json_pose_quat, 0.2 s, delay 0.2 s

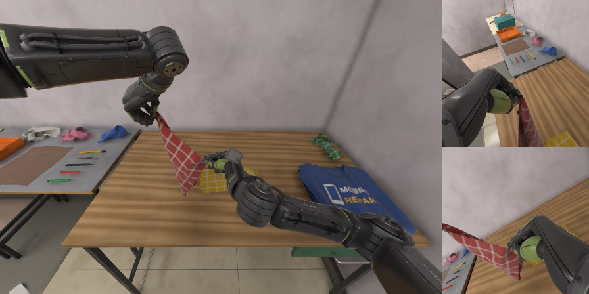R 496 38 1076, 49 79 -36, 86 -50 6, 0, tips 12 46 123, 22 48 125, 3 52 127, -12 47 122, -28 49 109. L 566 200 1192, 43 -2 -90, -5 -100 0, 0, tips 13 -48 122, 22 -50 125, 4 -48 126, -13 -47 122, -27 -49 109. Base. Head 0 36. Camera 111 0 1406, 81 0 -59, 0 -100 0
{"right": {"position": [0.496, 0.038, 1.076], "rotation": [0.259, -0.706, -0.425, -0.504], "gripper": 0.000, "thumb": [0.012, 0.046, 0.123], "index": [0.022, 0.048, 0.125], "middle": [0.003, 0.052, 0.127], "ring": [-0.012, 0.047, 0.122], "little": [-0.028, 0.049, 0.109]}, "left": {"position": [0.566, 0.200, 1.192], "rotation": [0.005, 0.975, -0.026, 0.221], "gripper": 0.000, "thumb": [0.013, -0.048, 0.122], "index": [0.022, -0.050, 0.125], "middle": [0.004, -0.048, 0.126], "ring": [-0.013, -0.047, 0.122], "little": [-0.027, -0.049, 0.109]}, "base": [0.000, 0.000, 0.000], "head": [0.000, 0.628]}

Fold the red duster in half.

{"right": {"position": [0.507, 0.022, 1.092], "rotation": [0.222, -0.707, -0.508, -0.439], "thumb": [0.021, 0.083, 0.100], "index": [0.018, 0.025, 0.112], "middle": [0.005, 0.037, 0.119]}, "left": {"position": [0.564, 0.207, 1.179], "rotation": [0.007, 0.985, -0.043, 0.169], "thumb": [0.021, -0.081, 0.100], "index": [0.018, -0.025, 0.112], "middle": [0.005, -0.036, 0.119], "ring": [-0.013, -0.048, 0.122]}, "head": [0.000, 0.630]}
